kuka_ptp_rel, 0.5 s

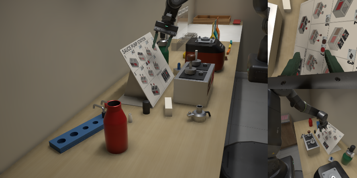R joints -27 40 80 15 41 92, 596 248 230, 22 30 -93, 93 23 29, 54. Torso joints 533. Base. Camera 262 1423 540, 35 -85 -40, -93 -36 -4

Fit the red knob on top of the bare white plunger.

PTP_REL {A1 -0.04, A2 0.00, A3 0.01, A4 -0.04, A5 -0.02, A6 0.06}
SET_base({forward 2.4, left 44.1, turn_left 0.00})
